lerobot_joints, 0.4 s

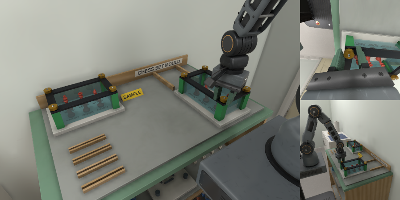R joints 14 15 141 1 24 -122, 338 -67 120, 0 0 -100, 95 30 0, 34. Torso joints 523. Base. Camera 11 418 495, 70 -41 -58, -52 -85 -1
{"j1.pos": 13.8, "j2.pos": 14.7, "j3.pos": 141.0, "j4.pos": 0.8, "j5.pos": 24.1, "j6.pos": -121.9, "grip.pos": 36, "t1.pos": 523.2, "forward.pos": 0.0, "left.pos": 0.0, "turn_left.pos": 0.0}

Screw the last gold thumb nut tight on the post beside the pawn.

{"j1.pos": 13.7, "j2.pos": 14.7, "j3.pos": 141.2, "j4.pos": 0.6, "j5.pos": 23.7, "j6.pos": -144.2, "grip.pos": 36, "t1.pos": 523.2, "forward.pos": 0.0, "left.pos": 0.0, "turn_left.pos": 0.0}
